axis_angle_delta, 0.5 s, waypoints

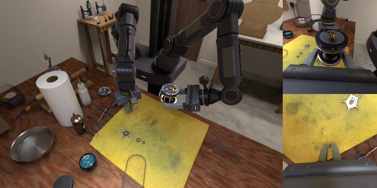R 489 186 22, 0 0 -100, 87 -49 0, 13. L 416 350 126, 30 -89 -34, -95 -32 0, 69. Base. Camera 863 514 594, -60 -41 -69, -56 83 0

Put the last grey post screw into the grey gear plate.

right position: 0.0 -0.1 -0.7; rotation: 0.18 0.20 -0.96 0.1
left position: 0.0 0.0 0.1; rotation: -0.77 -0.64 -0.04 0.1; gripper: 5.9
base: 0.0 0.0 0.0
